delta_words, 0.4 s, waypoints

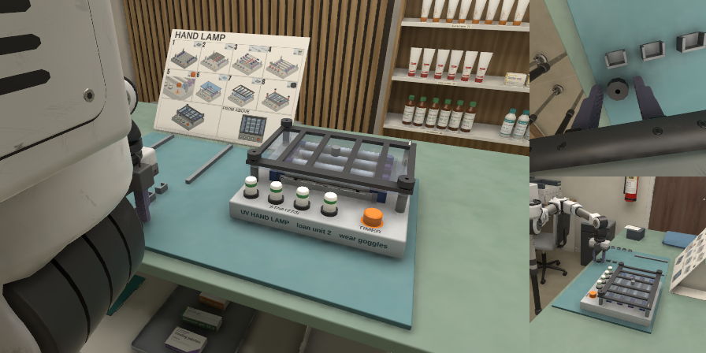R -222 367 505, 0 100 0, 37 0 93, 42. Base. Camera 394, 0 48 88, 100 -1 0

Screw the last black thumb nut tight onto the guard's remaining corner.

R right 0 close 9 B500500500
